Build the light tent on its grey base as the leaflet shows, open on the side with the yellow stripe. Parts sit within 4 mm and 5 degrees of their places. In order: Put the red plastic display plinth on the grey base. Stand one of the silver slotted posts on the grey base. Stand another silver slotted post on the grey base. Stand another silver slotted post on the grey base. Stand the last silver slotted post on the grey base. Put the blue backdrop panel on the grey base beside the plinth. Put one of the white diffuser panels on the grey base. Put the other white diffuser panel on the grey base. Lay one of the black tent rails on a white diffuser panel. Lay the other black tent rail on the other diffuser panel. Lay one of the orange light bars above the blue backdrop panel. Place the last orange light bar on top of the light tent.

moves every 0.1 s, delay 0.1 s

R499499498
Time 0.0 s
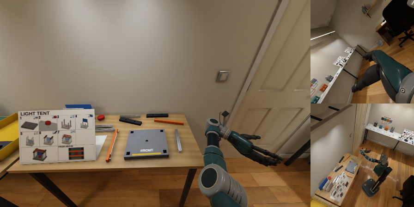C530 R617599324597506478478494403096t515488623i521606624m504606625r487607622l472604602e544595285 E530530

R499497498
R498491499e503490501
R498483499e503481501
R498476498e502476501
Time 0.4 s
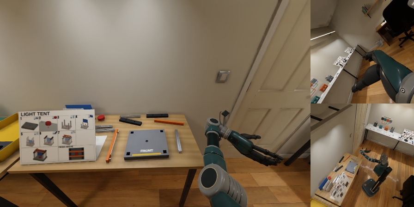C530 R617598324597506478478494403096t515488623i521606624m504606625r487607622l472604602e544595285 E530530

R499472498e501476501
R499474499e501477501
R499479499e502478501
R498482498e503479500
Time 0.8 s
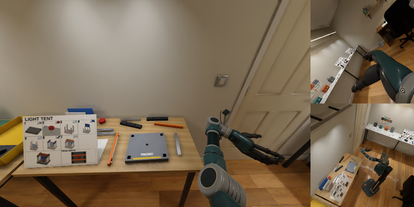C530 R617596324597506478478494403096t515488623i521606624m504606625r487607622l472604602e543595285 E530530

R498479498e503477500
R498478498e503476500
R499477499e503475501
R499479499e503477501
